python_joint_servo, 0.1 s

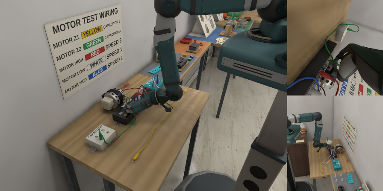R joints -37 85 109 -81 -76, 478 275 902, 89 -6 -44, 4 100 -6, 0, tips 17 36 105, 18 57 108, 7 45 62. Torso joints 891. Camera -113 794 1492, 57 -60 -56, -72 -69 0
arm.servo_j([-0.640, 1.480, 1.899, -1.408, -1.331])
arm.gripper.move(0.000)
arm.move_thumb(0.017, 0.036, 0.105)
arm.move_index(0.018, 0.057, 0.108)
arm.move_middle(0.007, 0.045, 0.062)
torso.move(0.891)

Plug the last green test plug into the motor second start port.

arm.servo_j([-0.637, 1.493, 1.890, -1.406, -1.334])
arm.move_thumb(0.020, 0.053, 0.096)
arm.move_index(0.022, 0.041, 0.097)
arm.move_middle(0.007, 0.045, 0.063)
